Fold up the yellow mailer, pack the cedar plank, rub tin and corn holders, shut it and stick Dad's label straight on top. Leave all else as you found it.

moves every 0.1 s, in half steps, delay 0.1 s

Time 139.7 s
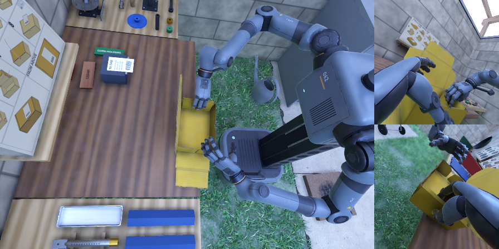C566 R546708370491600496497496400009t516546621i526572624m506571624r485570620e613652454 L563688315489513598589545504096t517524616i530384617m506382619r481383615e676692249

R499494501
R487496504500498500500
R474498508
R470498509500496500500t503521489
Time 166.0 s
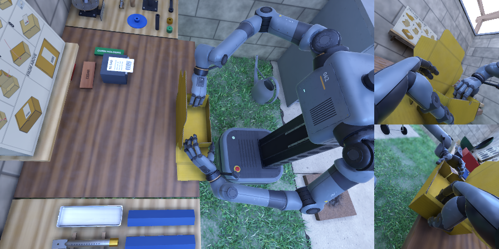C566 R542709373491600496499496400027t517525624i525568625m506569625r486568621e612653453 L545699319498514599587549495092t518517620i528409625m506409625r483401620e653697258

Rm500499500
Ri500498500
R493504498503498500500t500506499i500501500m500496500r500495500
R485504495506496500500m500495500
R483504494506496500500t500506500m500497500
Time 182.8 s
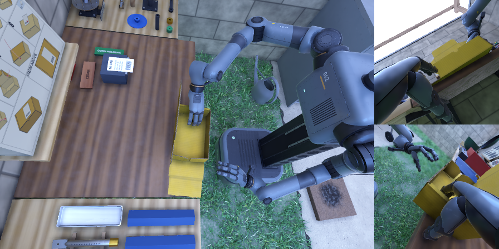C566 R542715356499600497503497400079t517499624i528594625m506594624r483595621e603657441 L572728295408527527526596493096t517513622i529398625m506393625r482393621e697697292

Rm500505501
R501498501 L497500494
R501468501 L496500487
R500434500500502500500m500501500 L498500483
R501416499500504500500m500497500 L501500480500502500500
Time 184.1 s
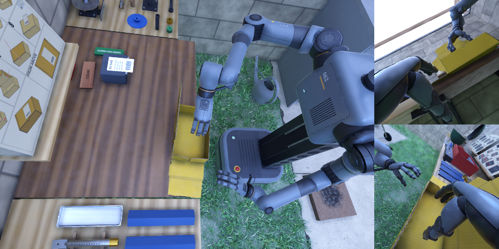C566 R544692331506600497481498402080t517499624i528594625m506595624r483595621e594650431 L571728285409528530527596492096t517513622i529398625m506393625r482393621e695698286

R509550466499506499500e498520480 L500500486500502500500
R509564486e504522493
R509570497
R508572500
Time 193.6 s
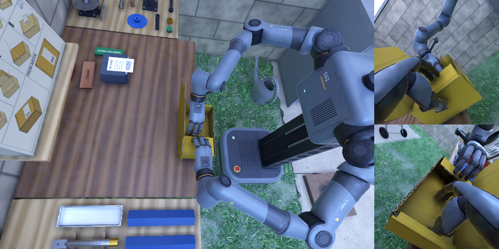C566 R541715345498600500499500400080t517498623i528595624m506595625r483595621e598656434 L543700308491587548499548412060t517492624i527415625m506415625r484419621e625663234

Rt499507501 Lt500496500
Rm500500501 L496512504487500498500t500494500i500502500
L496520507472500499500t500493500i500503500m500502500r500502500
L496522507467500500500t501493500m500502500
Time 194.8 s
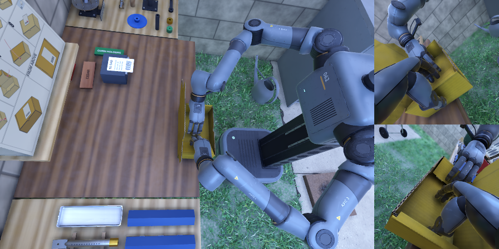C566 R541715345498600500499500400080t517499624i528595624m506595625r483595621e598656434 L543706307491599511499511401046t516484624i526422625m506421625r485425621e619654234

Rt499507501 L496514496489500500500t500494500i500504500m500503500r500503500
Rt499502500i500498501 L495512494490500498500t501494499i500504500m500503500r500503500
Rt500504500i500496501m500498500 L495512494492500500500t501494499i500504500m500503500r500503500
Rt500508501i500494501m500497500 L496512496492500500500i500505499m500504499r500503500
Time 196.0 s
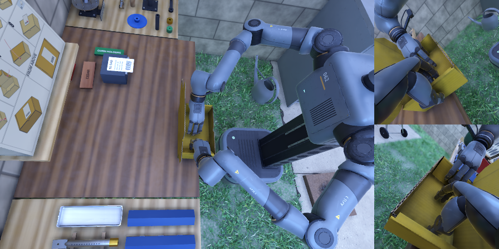C566 R541715345499600500499500400078t517498624i528591625m506595624r483595621e598656434 L543708305491600502499502400027t516473623i526430624m506430624r486432621e618653234

Rm500499500 L494496497501500499500t501489498i500509499m500505499r500503500
Rt500503500i500502500 L496494498501500499500t501488497i500508499m500505499r500503500
L496496498503500500500t501487497i500509498m500505499r500503500
Rt500502500 Lt501485496i500509498m500505499r500504500
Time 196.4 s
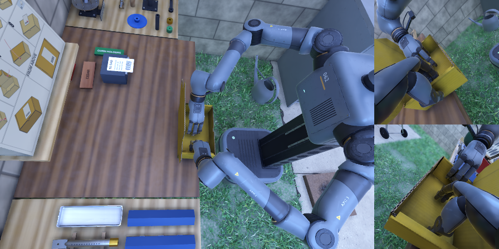C566 R541715345499600500499500400079t517498623i528591625m506595624r483595621e598656434 L542707304491600503499503400019t517470623i525435624m506435624r486436621e618653233

Ri500502500 Lt501485495
Lt501483495i499510497m500505499r500504499
Ri500503500m500500501 Lt501482494i499511497m500506499r500504498
Lt501481494r500505498
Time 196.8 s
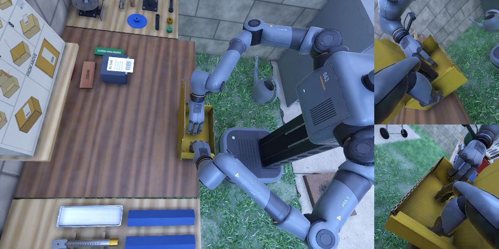C566 R541715345499600500499500400079t518498623i528592625m506595624r483595621e598656434 L542707304491600504499504400017t516469623i525436624m506436624r486438621e618653233

Lt502479493i499512496m500506498r500504499
Lt502477492i499512496m500507498r500503499
Rt499502501 L496498501t502476492i499513496
Lt502475491r500503499
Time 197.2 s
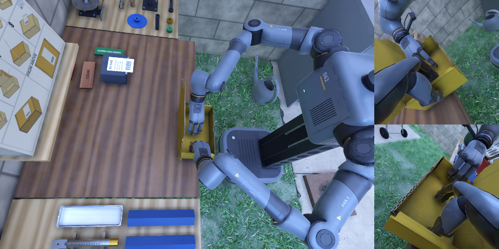C566 R541715345499600500499500400081t518497623i528594625m506594624r483595621e598656434 L542707304491600504499504400015t516469623i525438624m506438624r486439621e618653233

hold
Rm500501500 Lt503473489i499513495m500507497r500503499
hold
Rt499503500 Lt503472489i499515495m500508497r500504499
Lt503471488
Lt504470487i499515494
L496498501
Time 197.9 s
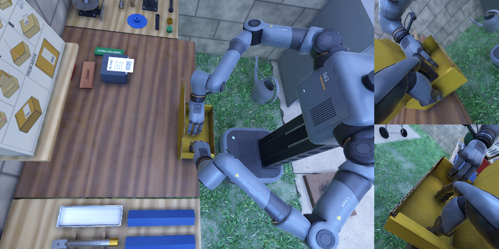C566 R541715345499600500499500400081t518497623i528595625m506594624r483595621e598656434 L542707304491600504499504400015t516469623i525438624m506438624r486439621e618653233

Lt504468486i499516494m500509497r500505498
L497496503
Rt499502501
hold
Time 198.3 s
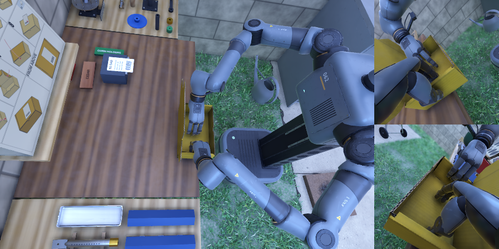C566 R541715345499600500499500400081t518497623i528595625m506594624r483595621e598656434 L542706304491600504499504400014t516469623i525438624m506438624r486439621e618653233

hold
hold
Rt499504500i500499500m500500501
Rt499506500i500497500
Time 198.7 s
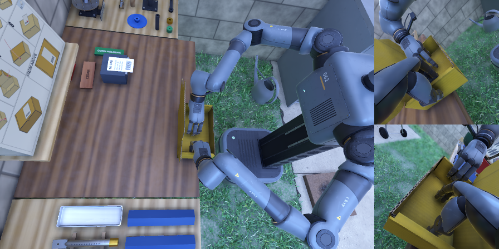C566 R541715345499600500499500400080t518497624i528594625m506594624r483595621e598656434 L542706304491600504499504400014t516469623i525438624m506438624r486439621e618653234

Rm500499501
Rt499505501i500498501 L497496503
Rm500500501
Rt499504501
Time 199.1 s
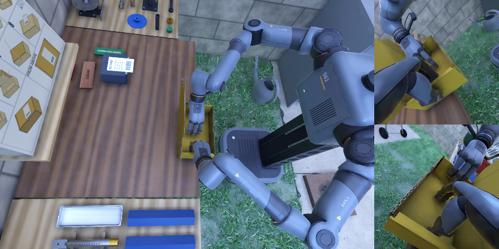C566 R541715345499600499499499400080t518497623i528594625m506594624r483595621e598656434 L542706304491600504499504400014t516469623i525439624m506439624r486439621e618653233

Ri500500499 L497496503
Rt499505500i500499499
Rt499507501i500498500m500499501 L497496503
Rt499506501m500500501 L497496503
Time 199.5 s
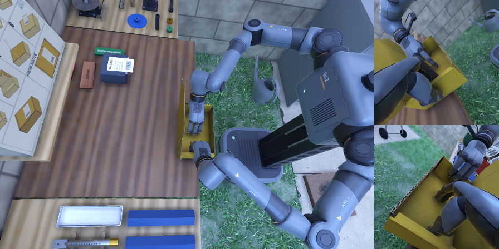C566 R541715345499600499499499400080t518497623i528593625m506594624r483595621e598656434 L542706304491600504499504400012t516468623i525440624m506440624r486440620e618653233

Rt499505501i500499501
Rt499504500
Ri500501500
Ri500500499 Li500512495m500506497r500502499
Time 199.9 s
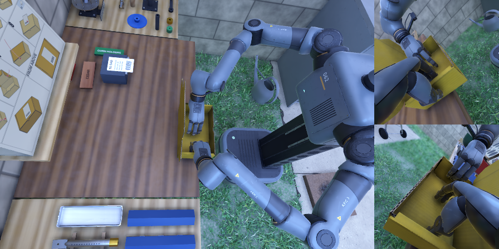C566 R541715345499600499499499400080t518497623i528593625m506594624r483595621e598656434 L542706304491600504499504400009t516467623i525441623m506441624r486441620e618653233

hold
Rt499503501 L498494504
Rm500501501
Ri500501501 L497494506t504469486i499513495m500508497
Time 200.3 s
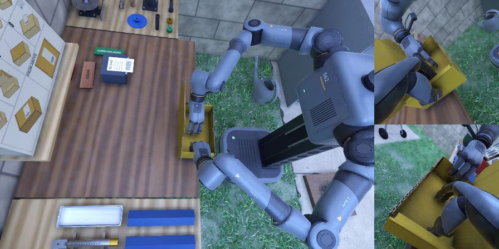C566 R541715345498600498499498400080t518496623i528593624m506594624r483595621e598656434 L542706303491600504499503400006t516465622i524443623m506442623r486441620e619652233

hold
Lm500507498
Lr500502500
hold
Rt499505501i500500499m500500501
Lt505470486r500502499
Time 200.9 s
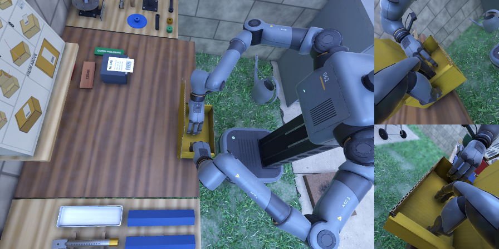C566 R541715345499600498499498400080t518497624i528593625m506594624r483595621e598656435 L542706303491600503499503400004t515464622i524444623m506443623r486442620e618652233

R504516504503500497500t499510501i499492500m500496500r501491500
R504476504499504496500t500523500i499486500m500493500
R505436506495508494500t501535498i498479500m500489500
R506416503486514491500t502534495i498480498m500489499r500495500
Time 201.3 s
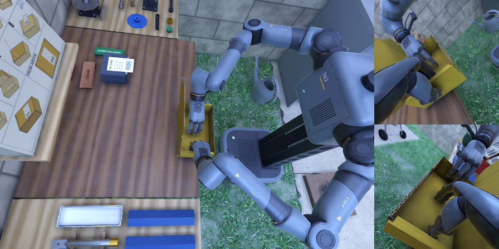C566 R541711345501600497496497400059t517511625i527583625m506589624r484587621e599654437 L541705304491600504499504400004t516462622i524443623m506442624r486441620e618652233

R510426502479522487500t499495500i500499500m500499501r500496500 Lt505472487i499513495m500508496r500503499
R508436503478524485500t499490501i500502500m500498501r500495500e520488533 L501500499
R508444503476524484500m500496501r500495500e522490532
R510458499475524485500m500495500r500495500 L501502499
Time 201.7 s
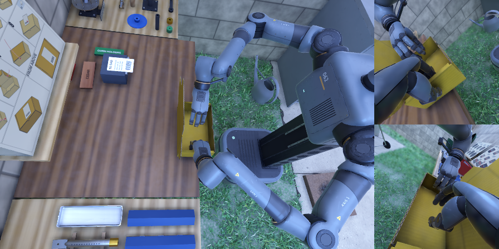C566 R543694345508598481480483404044t517519624i526576625m506583625r484582621e603651444 L542705304491600504499504400004t516462622i524442623m506442624r486441620e618652233

R514474495475524485500m500495500r500495500 L503502503500498500500
R517484495476524484500t500506499i500497500m500499499r500496500 L504502521500496500500
R519490493476524484500t501517497i499491499m500496499r500497500 L506504541500494500500
R519496493475524485500t500499500i500500501m500497500 L507504548500494500500
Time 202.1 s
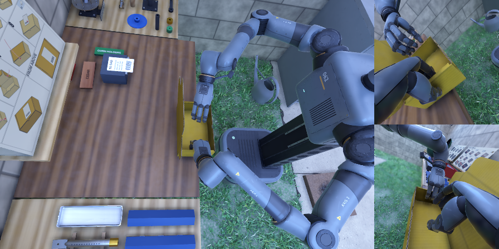C566 R547689343513591462459470414039t517521623i526574624m506578624r485577621e609654450 L542705307491600504501504400004t516462622i525442624m506442623r486442620e618653234

R520498492475524485500i500502500 L506504541500494500500
R520498489476524487500 L504502521
R519498488476524487500i500502500 L501500504
R513498493486514491500t500499500
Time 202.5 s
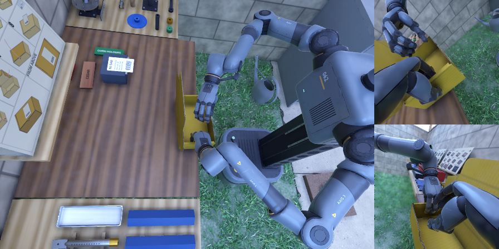C566 R551688341514581443441461430039t517519624i526574624m506575625r485576621e616658454 L543706314491600504504504400004t516462622i525442624m506442623r486442620e616654236

L500500500
hold
R500500500500500500500 L500500500
R506498497493508496500
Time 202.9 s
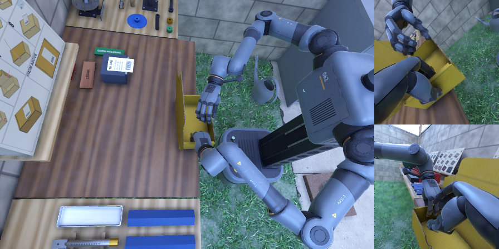C566 R552687340513579440437460434040t517519624i526575625m506575625r485576621e617658454 L543706314491600504504504400004t516462622i525442624m506442623r486442620e616654236

R514498492485516490500 L503500500
R520500489479520487500 L503500500497502500500
R522498488476522487500
R522498488475522485500 L500500500500500500500
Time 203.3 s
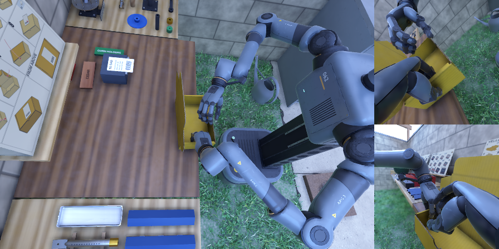C566 R555686337510568427425458450040t517519624i526575625m506575625r485576621e624665455 L543706314491600503503503400004t516462622i525442624m506442623r486442620e616654236

R523498489475524485500
R523498489476524487500
R520498489476524487500
R520500489475524485500 Lt504473487i499515494r499502500
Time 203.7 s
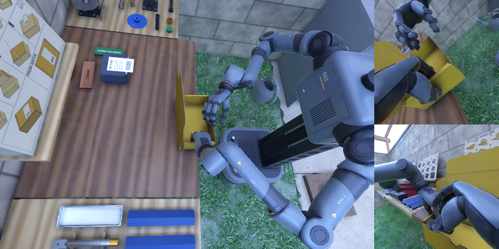C566 R560685334503553415413459472040t517519624i526575625m506575625r485576621e640686446 L544706314491600503504504400004t516462622i525442624m506442623r486442620e616654236

R520500489475526485500
R522498488476526487500
R523498487476524487500
R523500487478524485500 Lr499503499
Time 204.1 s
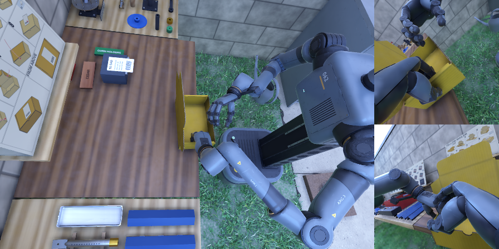C566 R564684331490536407406467497040t517519624i526575625m506575625r485576621e662700427 L544706314491600503504504400004t516462622i525442624m506442623r486442620e616654236

R522500488478524485500
R514498492483516491500
R507498496492506497500
hold
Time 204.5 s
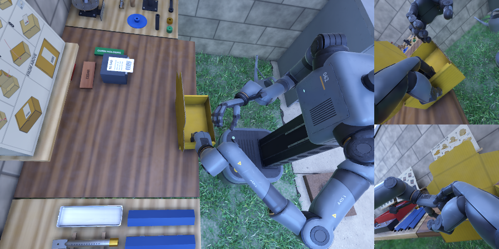C566 R567683329481526405404474512040t517519624i526575625m506575625r485576621e676703412 L544706314491600503504504400004t516462622i525442624m506442623r486442620e616654236

hold
hold
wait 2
L503498500
hold
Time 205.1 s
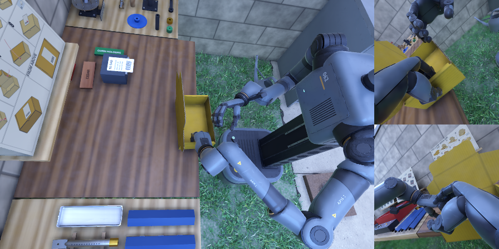C566 R567684329481526405404474512040t517519624i526575625m506575625r485576621e676703412 L544706314491600503504504400004t516462622i525442624m506442623r486442620e616654236

hold
hold
B502500500
B510500500
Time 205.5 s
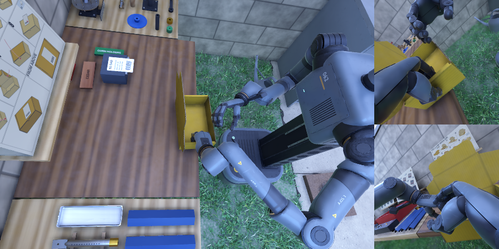C566 R567684329481526405404474512040t517519624i526575625m506575625r485576621e675703412 L544706314491600503504504400004t516462622i525442624m506442623r486442620e616654235

B524500500
B539500499
B549500499
B555500499
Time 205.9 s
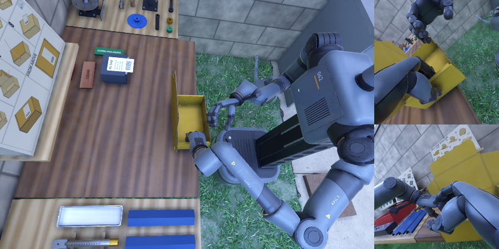C566 R558683329481526405404474512040t517519624i526575625m506575625r485576621e666703412 L535705313491599503504504400004t516462622i524442624m506442623r486442620e607654235

L500500500 B556500499
B553500499
B545500500
B534500500
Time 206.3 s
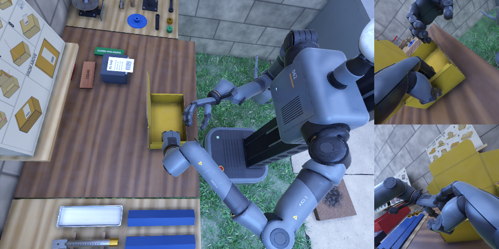C566 R531684328482526405404474512040t517519624i526575625m506575625r485576621e637703411 L507706313491600503504504400004t516462622i524442624m506442623r486442620e578654234

B519500500
hold
hold
hold
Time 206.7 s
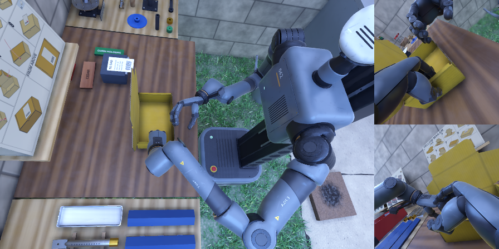C566 R524684329481526405404474512040t517519624i526575625m506575625r485576621e632703411 L500706313491600503503504400004t516462622i525442624m506442623r486442620e573654234

hold
hold
hold
hold
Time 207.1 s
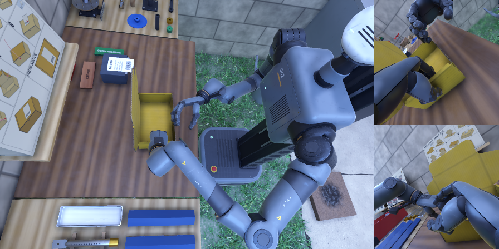C566 R524684328482526405404474512040t517519624i526575625m506575625r485576621e632703411 L500706313491600503504504400004t516462622i525442624m506442623r486442620e573654234

hold
hold
R495504480e492504488 L500500500500504500500
R491510462e482506475 L500500500500506500500
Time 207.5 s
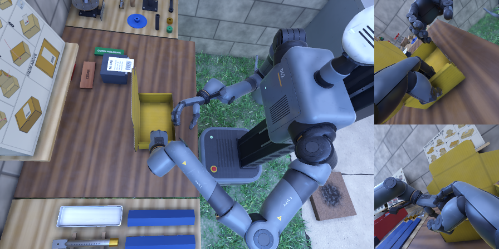C566 R524684328481526405404474512040t517519624i526575625m506575625r485576621e631703410 L501706313491600503503504400004t516462622i525442624m506442623r486442620e573654234

R489512453e484506463 L499500499500508500500
R489512453500502500500e490506454 L499500499500508500500
R489512456e491504453
R490514460
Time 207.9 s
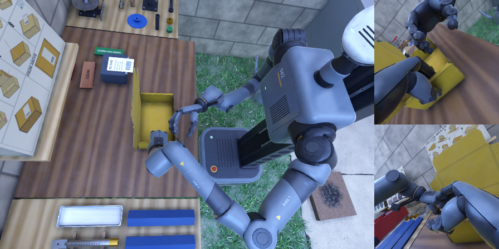C566 R521686318481526405404474512040t517519624i526575625m506575625r485576621e628704401 L500706313491600504498504400004t516462622i525442624m506442623r486443620e573654235

R494522476
R499532493
R500532500m500501500
R499528501
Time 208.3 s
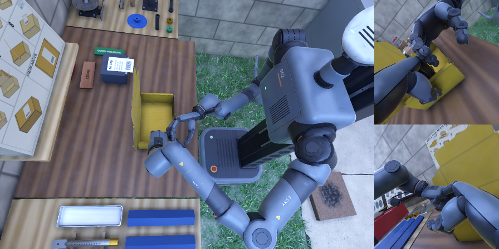C566 R520692313481526405404474512039t517519624i526575625m506574625r485576621e628704399 L500706313492600504498504400004t516462622i525442624m506442623r486443620e572654235

R500524500501500499500
R499526501m500501500
R500526503
Rm500501500
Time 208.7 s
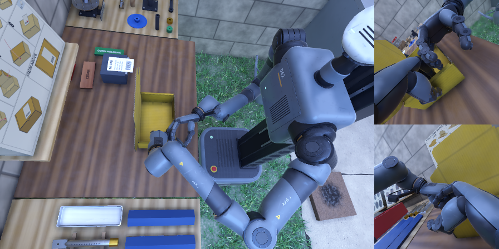C566 R520694313480525405405472513040t517519624i526575625m506575625r485575621e628704400 L500707313491600504498504400004t516462622i525442624m506442623r486443620e572654235

R499524501 Lt504472487i499517493m500510496r499502499
hold
R499524501
Lt502485495i500509497m500505498r500501500
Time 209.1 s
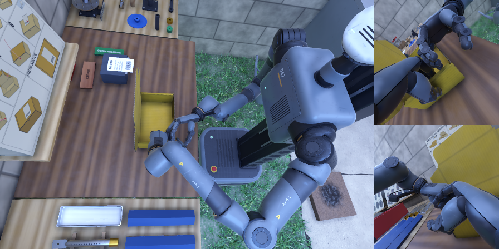C566 R520694313480525405405471512040t517519624i526575625m506575625r485576621e628704400 L500707313491600504498504400004t516462622i525442624m506442624r486442620e572655235

Lt500500499i500500499m500500499r500501500
Rm500499500 Lt500501500i500499500m500499500r500499500
Lt500501500i500498500m500498500r500498500
Rr500498500 Lt500501500i500498500m500498500r500497500
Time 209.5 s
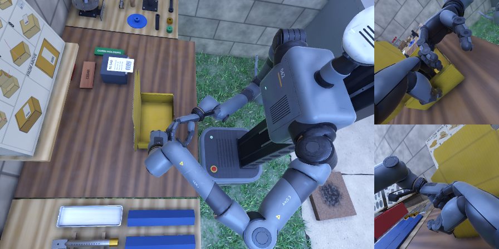C566 R521694313480525405405471512040t517519624i526575625m506574624r485577621e628704400 L501706313491600504498504400008t515465623i525440624m506441624r486441620e572654235

Lt500502500i500498500m500497500r500497500
Rm500501500r500497500 Lt501503499i500497499r500497500
Rr500496500 Lt501502500i500497500
hold
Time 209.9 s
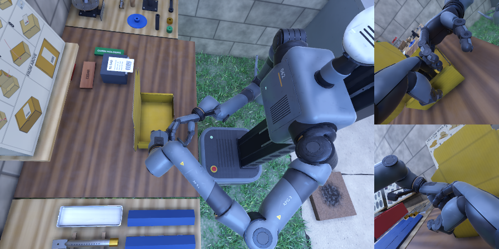C566 R521694313480525405405471512039t517519624i526575625m506574624r485577621e628704400 L501706313491600504498504400013t516467622i525437624m506438624r486438620e573654235

Rm500501500r500495500
hold
L499504499
R497524500m500502500r500495499
R497526500r500494499 L497504500
R497528500 L497506500i500501500
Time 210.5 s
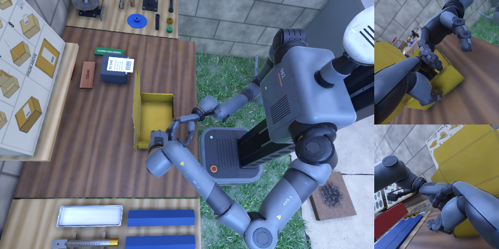C566 R521694313480525405405471513039t517519624i526575625m506574624r485577621e628704400 L501706313491600504498504400014t516467623i525436624m506438624r486437620e572654235

R497530500m500502501
Rr501494499
Rr501493499
L497506500
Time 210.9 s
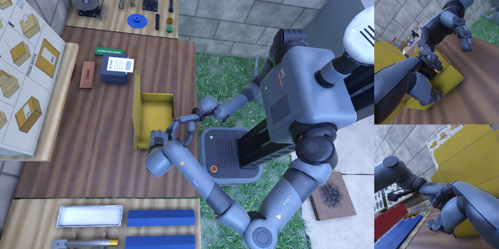C566 R521694313479524405405470513040t517519624i526575625m506575625r485577621e628704400 L501706313492600504498504400014t516467623i525436624m506438624r486437620e572654235

hold
hold
Rm500502500r501492499
hold
R500520500t500502500i500498500m500499500r500495499 L499502499t500507500i501493500m500494500r499494500
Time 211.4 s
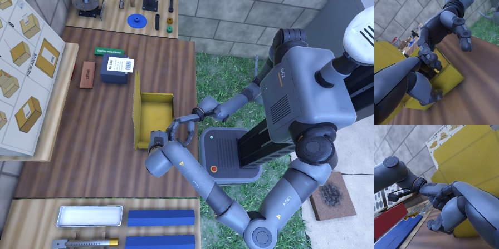C566 R521694313479524405405470513040t517519624i526575625m506575625r485577621e628704400 L501707313492600504498504400014t516467623i525437624m506438624r486437620e572655235

R503502500t500507499i500496499m500497499r500496500 Lt500511500i501488500m500490500r499490500
R503484500502500490500t501511498i499493499m500496499 L497500500t500511501i501486500
R506466500t500500501i500499500m500499500 Li501489500
R505462509t500496501 L500482500501498499500i500499501
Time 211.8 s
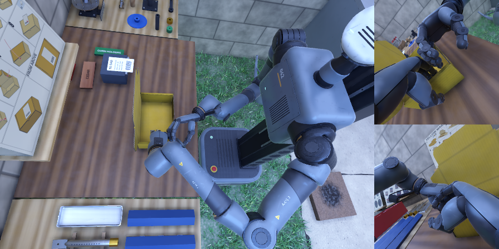C566 R521691313480526406404474513028t517526623i526570624m506572624r485573621e629704398 L500707313492600504498504400036t516478623i526423624m506428624r485428620e573655235

R505476523502498496500i500503501 L500458497504494496500t501501500i500504500m500499500
R502488534504496493500i500502500 L497446497509486492500
R500492538506496495500e487500548 L497450497515478486500i500503500r500499501
R500494535504498496500e486498552 L499458499518474481500
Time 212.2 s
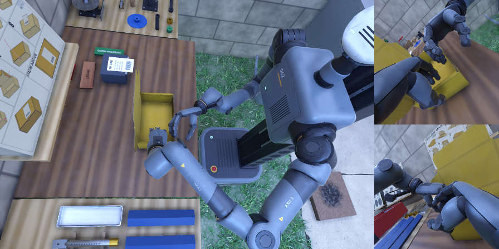C566 R522687319483529406403477510036t517520624i526573625m506573625r485573621e629704402 L501698313496600508506509401036t517479623i526426624m506427624r485427620e573652234

R502494534504498496500e487496548 L499466499519474479500
R500492535504498496500 L497474500518474481500
R498492535503498494500 L496480501518472481500
R495494535503496494500 L499486501518472481500
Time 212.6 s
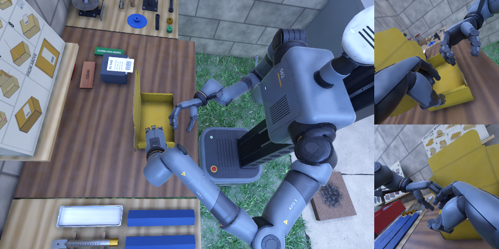C566 R522686328486533407402480508036t517520624i526573625m506573625r485573621e626703414 L500690313509597524531520407036t517479623i526427625m506427624r485426621e576651231

R490496537504496496500 L500488503519474482500
R485496534504498496500 L498492504519474482500
R482498531506498495500 L498492504519474482500
R479498531506498495500 L500492503518474481500e519496488
